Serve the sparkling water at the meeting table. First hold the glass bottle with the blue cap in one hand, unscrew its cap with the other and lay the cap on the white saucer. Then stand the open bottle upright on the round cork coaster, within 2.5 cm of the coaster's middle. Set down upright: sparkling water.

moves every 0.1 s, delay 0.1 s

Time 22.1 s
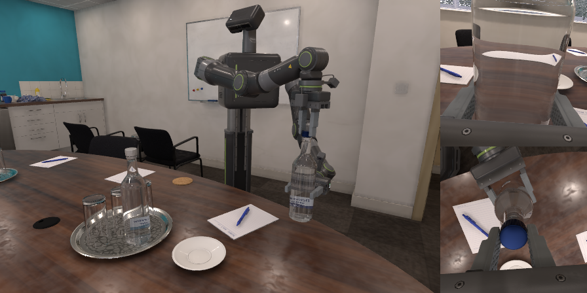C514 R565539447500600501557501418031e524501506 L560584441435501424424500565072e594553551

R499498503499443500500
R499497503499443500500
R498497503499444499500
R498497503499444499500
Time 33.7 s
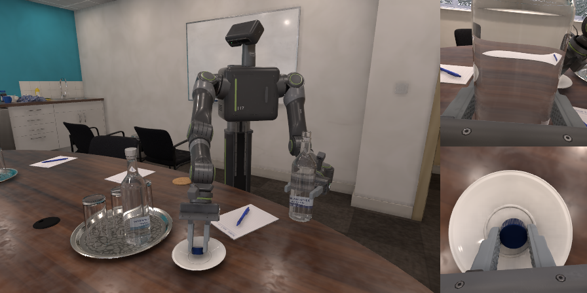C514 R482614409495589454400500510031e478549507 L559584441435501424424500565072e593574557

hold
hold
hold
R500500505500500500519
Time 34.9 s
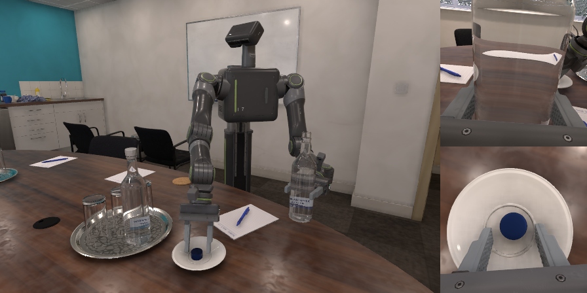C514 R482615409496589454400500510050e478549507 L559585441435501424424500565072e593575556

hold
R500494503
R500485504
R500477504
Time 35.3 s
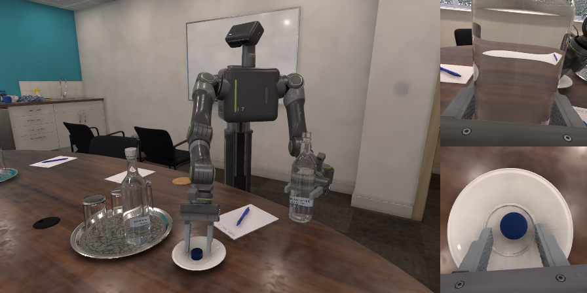C514 R482614409496589454400500510050e478549507 L560585441435501424424500565072e593575556

R500475504
R501478503
R501487503
hold
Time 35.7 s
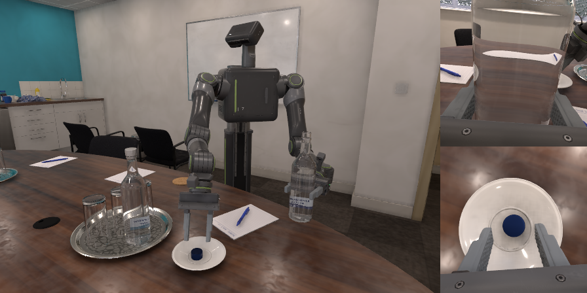C514 R482606410495589454401500510050e475552509 L559584441435501424424500565072e593575556

hold
hold
hold
hold
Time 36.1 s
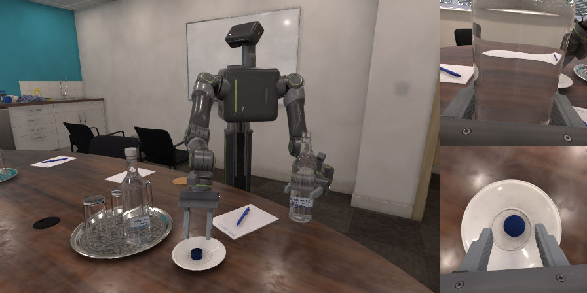C514 R482605410495589454401500510050e475552509 L559585441435501424424500565072e593575556

R502497502
R503497501
R503497502
hold
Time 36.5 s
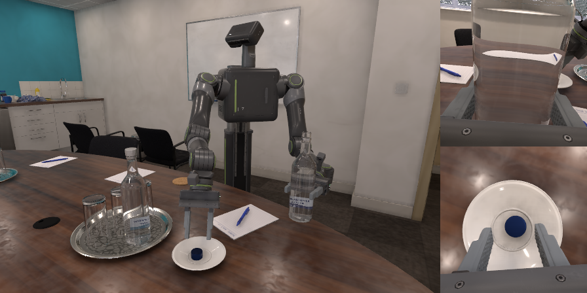C514 R483605409496589454400500510050e476551508 L559585441435501424424500565072e593575556

hold
hold
R510493507501503492540
R520488513503507482540
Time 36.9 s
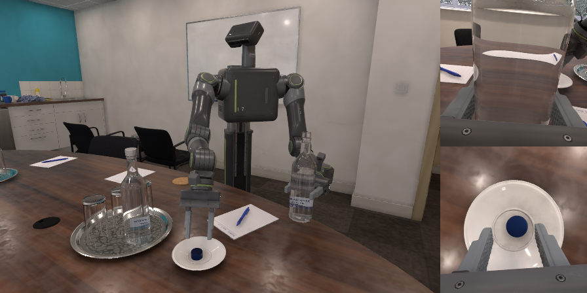C514 R483604410496589454400500510050e476551508 L559585441435501424424500565072e593575556

R530483519508511474540
R539479524514513469540
R544477528519515467540
R546477530523515467540
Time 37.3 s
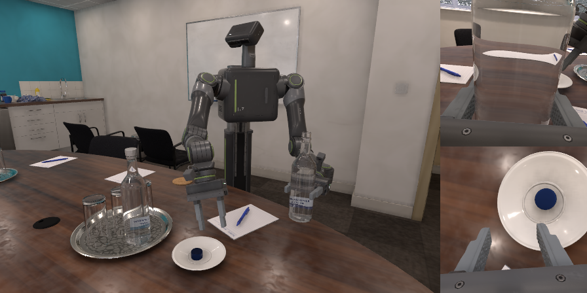C514 R496598416522591464409532527061e472553509 L559585441435501424424500565072e593575556

R546477529524514466534
R546477527523513465500
R546478526524513465500
R547477525527512466500
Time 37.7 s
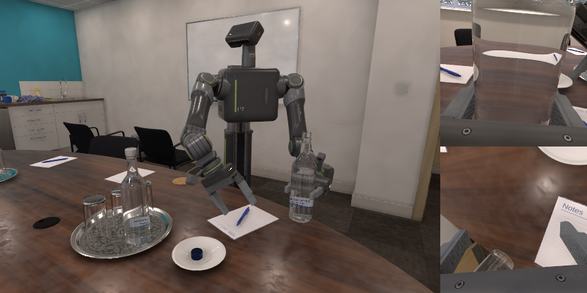C514 R515589428560578485442556559110e471552509 L560585441435501424424500565072e593575556

R548476524529511468500
R548476524531509469500
R547476524533505472500
R547475523533502474500
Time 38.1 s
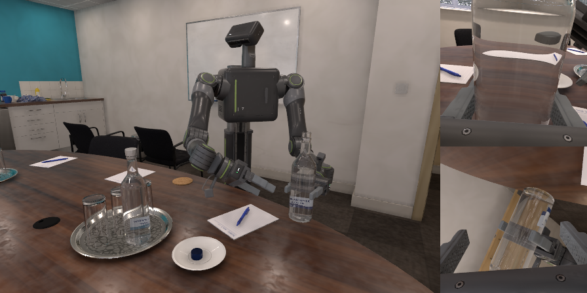C514 R536580437590544499480542588110e474556511 L560585441435501424424500565072e593575556

R547477520530500478500
R546482518524499484500
R545489514514499492500
R541496510
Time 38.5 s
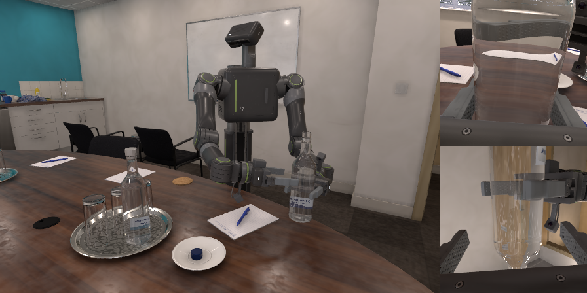C514 R556571445599511510489504599110e486556511 L560585441435501424424500565072e593575556

R532497507
R523498506499500500500
R511499504
R503498503
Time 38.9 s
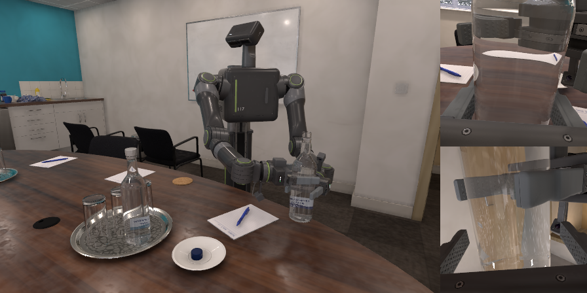C514 R571571447599508511489499599110e495554511 L560585441435501424424500565072e593575556

hold
hold
hold
hold
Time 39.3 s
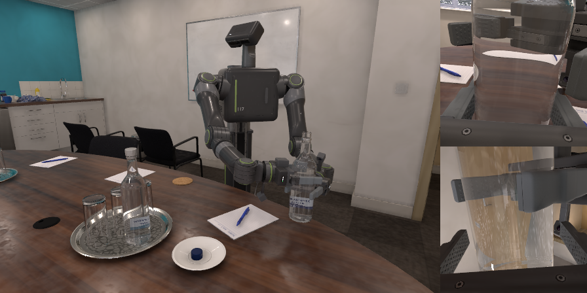C514 R572570447599508511489500599110e496553511 L560585441435501424424500565072e593575556

R498499504
hold
hold
R500497503
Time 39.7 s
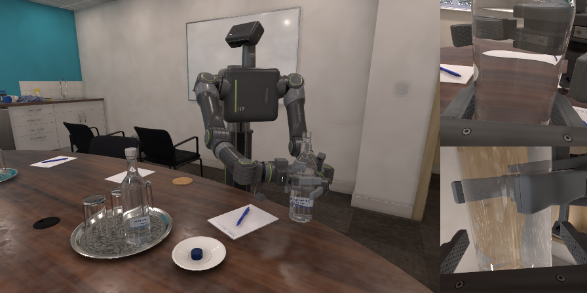C514 R572571448599508511489500599110e495554512 L560585441435501424424500565072e593575556

hold
R500497503500500500460
R500498503500500500460
R501498503500500500460
